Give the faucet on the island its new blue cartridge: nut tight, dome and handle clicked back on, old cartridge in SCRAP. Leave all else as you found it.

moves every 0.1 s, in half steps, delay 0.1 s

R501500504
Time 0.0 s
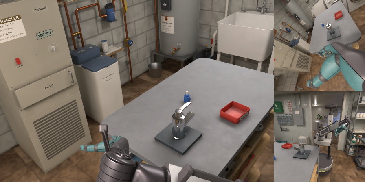C531 R462621386426534558567539563093t515490622i521603619m504605623r487605619l472601598e503609339

R501498504
R499490503e499490498
R499480503e500478500
R501470502e499470498
R502460503e500460500
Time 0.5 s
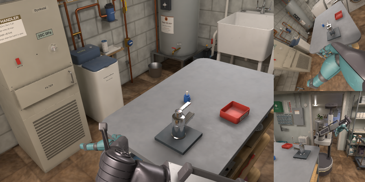C531 R462619386426534558567539563093t515490622i521603619m504605623r487605619l472602598e502606339

R501452504e500452500
R501446504e497446499
R499444503e497446499
R499450503e499450498
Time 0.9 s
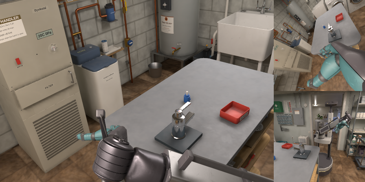C531 R462607387426533558567539563093t515490622i521603619m504605623r487605619l472602598e502594339

R501460504e499460498
R502460503e500460500
R501452504e499454498
R499458503e500456500
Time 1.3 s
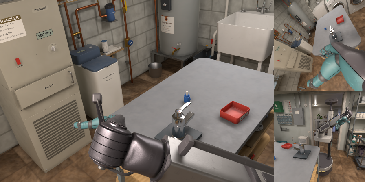C531 R462599387426533558567539563093t515490622i521603619m504605623r487605619l472602598e502587339

R501462504e499462498
R502460503e499460498
R501454504e499454498
R499454503e498454501
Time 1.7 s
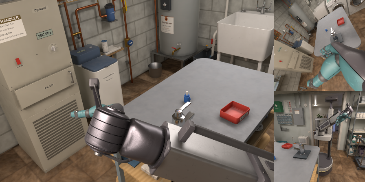C531 R462590387426533558567539563093t515490622i521603619m504605623r487605619l472602598e502578339

R499454503e497454499
R502456503e499456498
R501454504e500454500
R501458504e499458498
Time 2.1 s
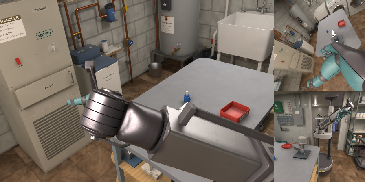C531 R462581386426533558567539563093t515490622i521603619m504605623r487605619l472602598e502569339

R501458504e499458498
R501456504e499456498
R501452504e498452501
R499454503e500452500
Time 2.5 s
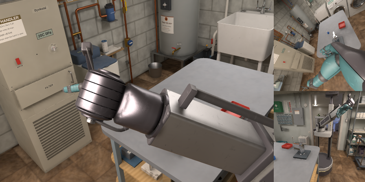C531 R462570387426533558567539563093t515490622i521603619m504605623r487605619l472602598e502557339

R499458503e497458499
R501466504e499466498
R502476503e500476500
R502488503
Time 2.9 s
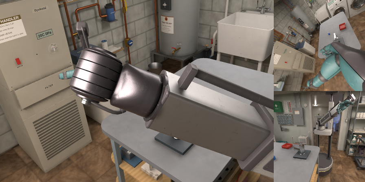C531 R462562387426533558567539563093t515490622i521603619m504605623r487605619l472602598e503550339

hold
hold
hold
hold
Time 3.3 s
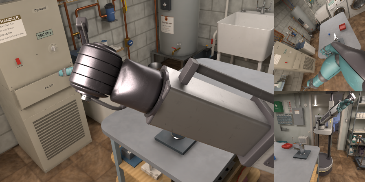C531 R462561386426533558567539563093t515490622i521603619m504605623r487605619l472602598e503549339

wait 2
Ri501500500r500493502l500499501
Ri502500500m501500500r500469502l501484506
Rm502500500r502439485l505455503
Ri502500500m502500500r503436461l508439485
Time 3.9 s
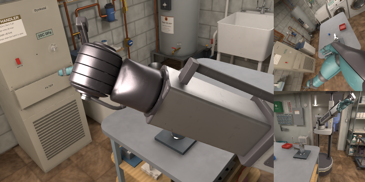C531 R462561386426533558567539563093t515490622i523603619m505605623r489575622l473585605e503549339

Rr502456457l508450470
Rr501483470l505473472
Rr501498491l503491482
Rr501499496l502498496
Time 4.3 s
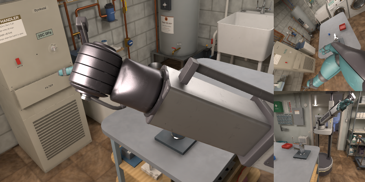C531 R462561386426533558567539563093t515490622i524603619m506605623r491532580l479535578e503549339

R503494515506500501500t500504500i500497501m500497500l502498495
R506484534515502504500t500507500i500494502m500493500
R514468560532504508500t500510500i500491503m500490500
R524450583550504510500t500511500i500492502m500489500
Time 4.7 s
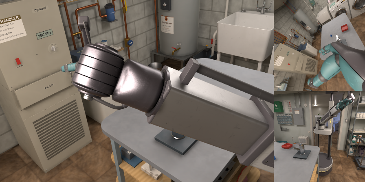C531 R463559391426528561567536565090t515495622i524599620m506601623r491531578l481532572e503550340

R531434590563502508500t500511500i500491502m500489500
R535424585573498504500t500511500i500491501m500489500
R533426567577496497500t500510500i500490501m500488500
R529432548579494488500t500508500i500489500m500489500
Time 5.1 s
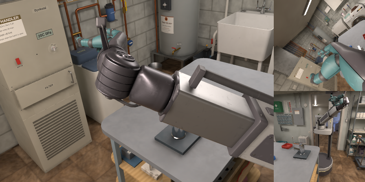C531 R469544408425495566566506575065t515508622i524588623m506587623r491531578l481532571e509558350

R520444530578492480500t500506500i500494500m500495500
R511458517575492472500t500505500i500495500m500496500
R500480507572490464500t500500499i499497500m500496499l501500499
R488502501567490456500t501518496i499487499m500486497r500499497l502500497
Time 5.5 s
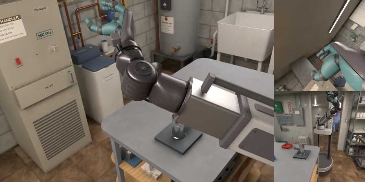C531 R472533412419475553558455568049t515516622i524580623m506579623r491531578l481532571e518569362

R479530502559492448500t500497500i500499500m501500500r500501500l501500500
R474554508552492441500t500499501m500503501r500500501
R474580519542492436500
R479602533531492434500
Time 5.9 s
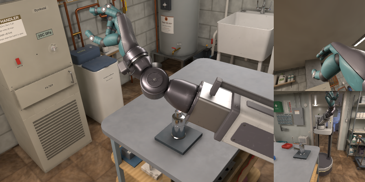C531 R467541412409490540529415544044t515517622i524577623m506576623r492531578l481532571e527579373

R486616543516492437500m500501500
R496622551498492443500
R504622553488490450500
R513622552482490455500
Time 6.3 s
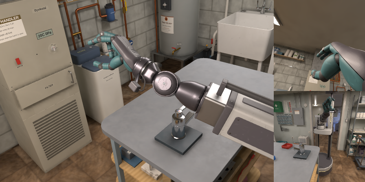C531 R464566420410525535489408537046t515517622i524578623m506578623r492531579l481532571e535586383

R521622553482492455500
R529622555482496452500
R538618554488500450500
R547614555494502448500
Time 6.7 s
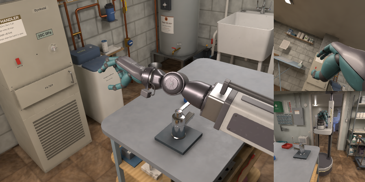C531 R469592430422557526458422546046t515517622i524578623m506578623r492531579l481532571e541592392

R555608557499504448500
R560600558501508447500
R568594558501510447500
R575588558502512448500
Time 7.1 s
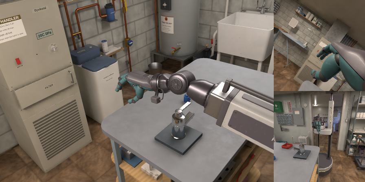C531 R481616441449581528435442549046t515517622i524578623m506578623r492531579l481532571e546596400

R584582557502514448500
R590576556500516450500
R595570557498518451500
R600564553499518452500
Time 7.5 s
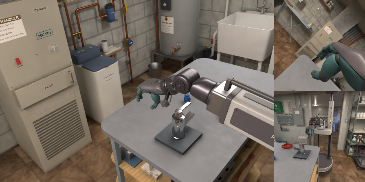C531 R501633453483593532424467556046t515517622i524578623m506578623r492531579l481532571e550599407

R603556549498520453500
R601548543499520455500
R587536536499518462500
R565524526498514472500
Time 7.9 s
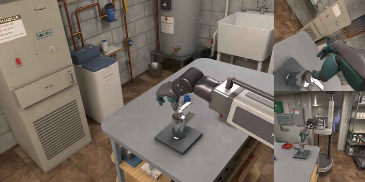C531 R525646463520593530427494568046t515517622i524578623m506578623r492531579l481532571e555602414

R539512515499508484500
R514504507
R502500503501500497500
hold
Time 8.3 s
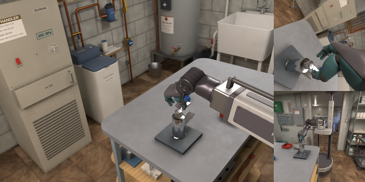C531 R531647465528592528429500570046t515517622i524578623m506578623r492531579l481532571e555603415

hold
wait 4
R501500504
hold
hold
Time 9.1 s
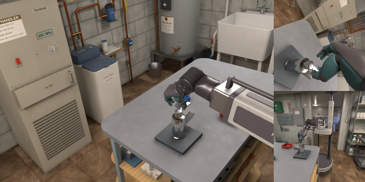C531 R531647465529591529429500570046t515517622i524578623m506578623r492531579l481532571e555603415

hold
R504508502
R507516503
R508522504
R508524504t500502500i500498500m500498500
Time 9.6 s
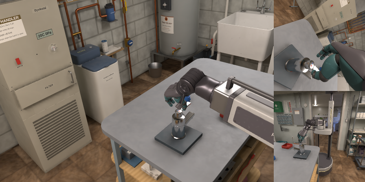C531 R531648465529591529429500570046t515517622i524578623m506578623r492531579l481532571e556604415

R504530502t500506500i500495500m500495500
R501534502t500509500i500491500m500491500
R501532502t500511500i500489500m500489500
R501524502t500511500i500489500m500489500
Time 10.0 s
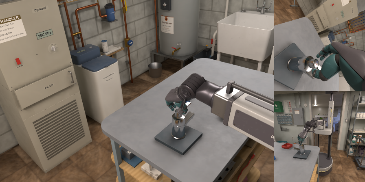C531 R532655465529591529429500570034t515523622i524572623m506572623r492531579l481532571e556610415

R501514502t500503499i500498500m500498500r500500499l501500500
R501510502t502516494i498492498m500492497r500499497l501500497
Rt504530485i497485495m499485492r500499496l502499496
Rt505536482i497480494m499481491r500499496
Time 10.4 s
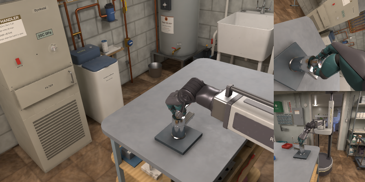C531 R532658465528591529429500570025t515528622i524568623m506567623r492531577l482532570e556612415

Rt505534483i498480494r500499496l502500496
Rt506536482i497477493m500479491r500499496l502499496
Rr500499496
R499502503r500499496l501499496
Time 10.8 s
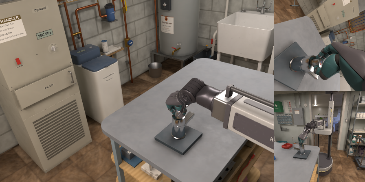C531 R532658465528591529429500570023t515529621i524567623m506567623r492529573l483531564e557612415

hold
Rr500499496l500500497
Rr500499496l500500497
hold
R499498503r500500496
R499492503l500501499
R499488503
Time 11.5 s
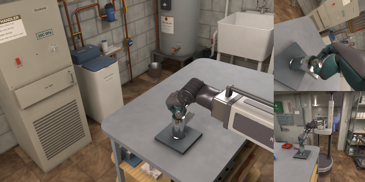C531 R532658465528591529429500570023t515529621i524567623m507567623r492528567l483530558e556612415

R501484502
R500482500i497478493r500501497l501500499
R500490500
R499496503
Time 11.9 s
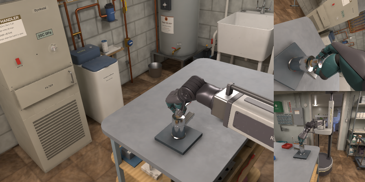C531 R532656465528591529429500570023t516528622i524567623m507566623r492528565l483531557e556610415

hold
hold
hold
hold
R501484502t504531485i497482495m498483492
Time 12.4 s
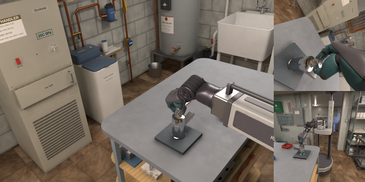C531 R532655465528591529429500570023t516528622i524567623m507566623r492529564l483531556e556609415

R507470503t504528488i498484496m498485493
R522472507501496502500t503525490i498486496m499486494
R542488516501488502500t502522492i498486497m500488495
R565512529498472504500t501521493i498487497m500489496
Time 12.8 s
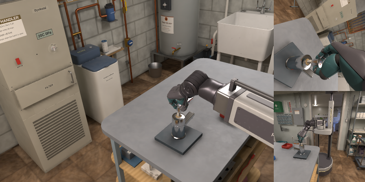C531 R535650466527592530427499569023t516528622i524567623m506566623r492529564l483531556e558606415

R584534543497456507500t501520493i498488497m500490496
R594552548496444508500t501519493
R596564544494438506500i498489497m500491496
R596570525491436504500t502519494i498490498
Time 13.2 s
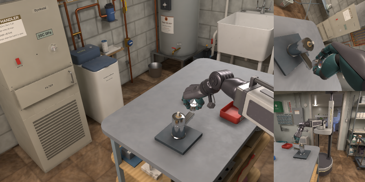C531 R554660475510594534407497536024t516527622i524567623m506566623r492529564l483531556e586614428

R595572506488438501500t502518494m500491497
R592576490487442499500
R585580480486446497500t501518494
R569584478485454496500
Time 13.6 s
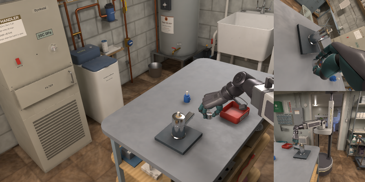C531 R571674474498596529400498500024t516528622i524567623m506566623r492529564l483531556e602622438

R551582483488466496500
R528566491492480496500
R509544496t501513496i499492498m500493497
R500522500t500504499i500497500m500498499r500500499
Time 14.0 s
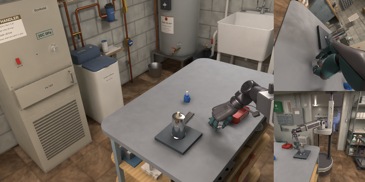C531 R580690471494597522402499479024t516527622i524567623m506566623r492529564l483531556e612636445

R497510499t500499500i500501500m500501500r500500501
R498502501r499500500
Rt500499500i500501500m500501500r499500500
Ri500501500m500501500r500500499
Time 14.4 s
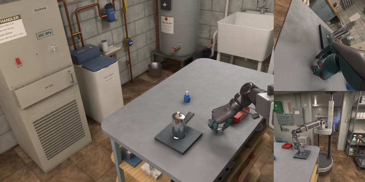C531 R580691471495597522402499479028t516525622i524569623m506568623r492529565l483531556e612637445

Rt500497500i500503500m500503500
Rt500495500i500504500m500505500
Rt500496500m500504500
Rt500499500r500500503l499500504
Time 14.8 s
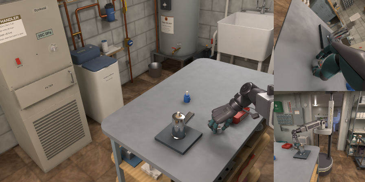C531 R580691471495597522402499479034t516522622i524572623m506572623r493529564l483531556e612637445

R498498501r499501506l499500505
R498480501t500497500i500503500m500504500l499501510
R498460501t499493500i500507500m500507500l500501506
R486436500501498502500t499490500i500510500m500510500r499502507l501500506
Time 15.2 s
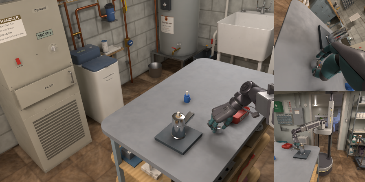C531 R580687471495598522402500479042t515519622i524576623m506576623r492530571l482531564e612633445

R467420498507494503500t500489500i500511500m500511500r499501507l501500505
R442410493512488504500t500488500i500511499m500511500r500500505
R421408490518484505500i500508499m500509500r500501502
R407412487519480507500l500501502
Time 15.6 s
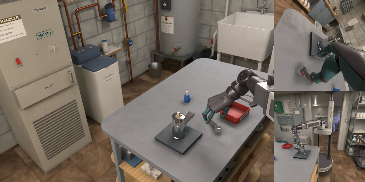C531 R569669470491595529404499472068t515506622i524589623m506589623r491531578l483531568e604619442

R400418487516478506500r500501500
R393426487511478505500
R390438489507480503500l500501501
R395462491503482501500l500501501
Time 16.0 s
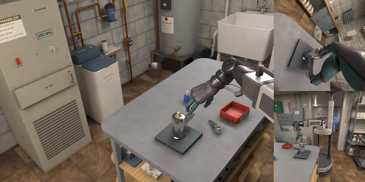C531 R550654467484592535409500459072t515504622i524591622m506591623r491532578l482531569e592610441

R408486492500486500500
R436514494498490501500
R467532498
R490526499
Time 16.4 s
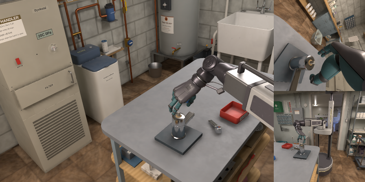C531 R533654465482592534413501451072t515504622i524591622m506591623r491532578l482532570e575608443

R498510501
hold
hold
hold
R499514503
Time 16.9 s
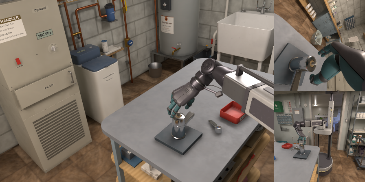C531 R533655465481592533413500451072t515504622i524591622m506591623r491532578l482532570e575609443

R499528503t500502500i500495501m500499500
R499538503t500505500i500491501m500495500
R501540502t500509500i500488501m500492500
R501536502t500511500i500490500m500490500
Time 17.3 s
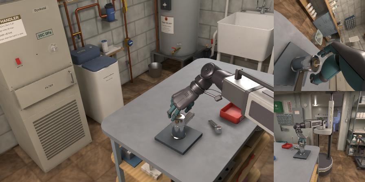C531 R533661465481592533413500451065t515507622i524585623m506589623r491532578l482532570e575613443

R501528502t500509500i499504500m500489500
R501516502t500506500m500489500
R501510502t501501500i499499500m500496499
Rt502518497i499487500m500488497r500499496l501500498
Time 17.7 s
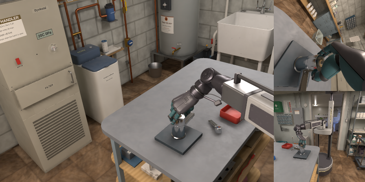C531 R533666465481592534413500451055t514514622i523586623m506581624r491532578l482532570e575618443

Rt504535489i499478498m500479493l501499496
Rt504540486i499479498m500477493r500499496l502499496
Rt505542484i498477496m500474492r500499496l502499496
Rr500499496l502500496
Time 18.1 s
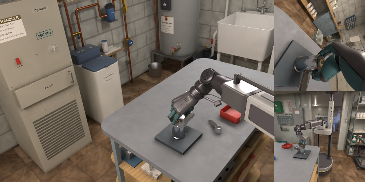C531 R533666465481592534413500451050t515516622i524581623m506580623r492531574l483531565e575618443

Rr500499496l501499496
Rr500499496l501499496
Rr500499496l500499496
hold
Rr500499496
R501496502
R501492502r500500496l500501499
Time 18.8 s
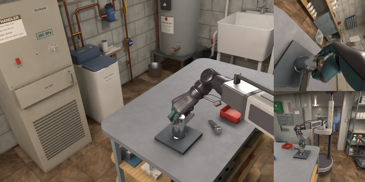C531 R533666465481592534413500451050t515516622i523581623m506580623r492529568l483530558e575618443

R501486502
R503482501
R503484501r500500497l501501500
R501488502
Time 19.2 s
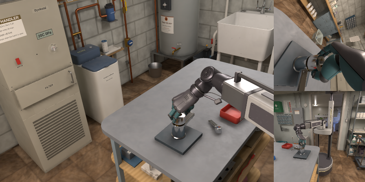C531 R533664465481592534413500451050t515515622i524581623m507580623r492529566l483531557e575616443

hold
hold
hold
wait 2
R500480500t504535488i498482498m499479494
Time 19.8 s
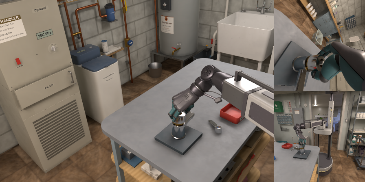C531 R533662465481592534413500451050t515515622i524581623m507580623r492529565l483531556e575615443

R501458502t503530491i499485499m499481495
R501436502t502526493i499487499m499483496
R504428499t501523494i499488499m500485496
R521446488500496500500t501521495i499489500m500486497
